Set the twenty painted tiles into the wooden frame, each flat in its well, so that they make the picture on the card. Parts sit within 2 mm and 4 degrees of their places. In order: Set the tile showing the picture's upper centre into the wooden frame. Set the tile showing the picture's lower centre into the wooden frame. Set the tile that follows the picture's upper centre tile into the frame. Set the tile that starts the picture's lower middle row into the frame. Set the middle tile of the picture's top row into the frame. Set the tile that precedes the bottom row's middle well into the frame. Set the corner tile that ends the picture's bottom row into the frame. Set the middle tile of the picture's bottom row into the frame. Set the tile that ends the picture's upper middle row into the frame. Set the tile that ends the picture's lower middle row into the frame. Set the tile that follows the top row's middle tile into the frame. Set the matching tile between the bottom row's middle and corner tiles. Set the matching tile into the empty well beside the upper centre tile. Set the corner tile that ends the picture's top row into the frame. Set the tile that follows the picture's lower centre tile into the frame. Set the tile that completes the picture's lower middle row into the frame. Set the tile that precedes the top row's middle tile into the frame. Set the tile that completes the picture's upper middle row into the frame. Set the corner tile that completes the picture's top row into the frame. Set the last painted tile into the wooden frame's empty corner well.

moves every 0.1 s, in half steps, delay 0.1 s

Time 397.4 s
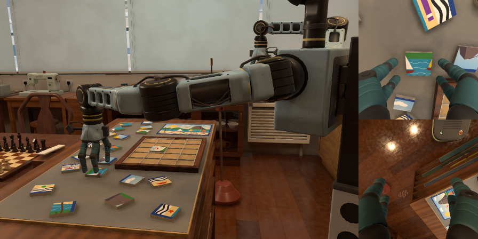C514 R596533610500600500435500424112t519434631i519566631m481566631r481434631e663484572 L432588476500600500518500598068t519541631i519457631m481458631r481542631e489529424

L500528500t500494500i500505500m500505500r500495500
L502520499t500495500i500505500m500505500r500495500
L502510499500500500500t500495500i500505500m500505500r500495500
Lt500495500i500505500m500505500r500495500
Lt500495500i500505500m500505500r500495500
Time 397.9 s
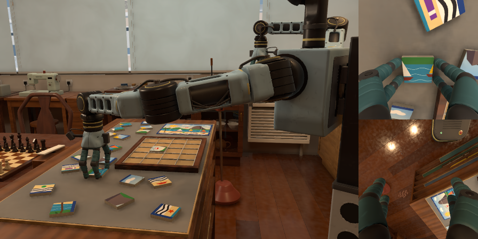C514 R596533610500600500435500424112t519434631i519566631m481566631r481434631e663484572 L432593476500600500517500599054t519534631i519463631m481464631r481536631e489531425

Lt500501500i500500499m500501500r500495500
Lt500498500i500504500m500504500r500497500
Lt500492499i500512498m500512498r500489498
Lt500487497i500520496m500520496r500482496
Lt500486497i500522495m500522495r500479495
Li500521496r500480496
hold
L502494499
L502486499
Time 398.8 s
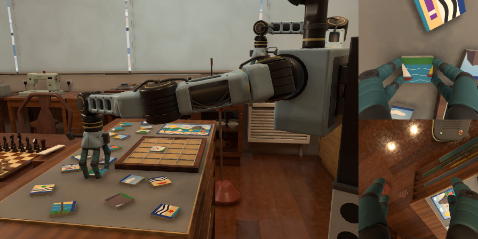C514 R596533610500600500435500424112t519434631i519566631m481566631r481434631e663484572 L432593476500600500517500598050t519532631i519465631m481466631r481533631e489531425

L507472502
L518458509
L540454524e497478491
L568460544
L594470563
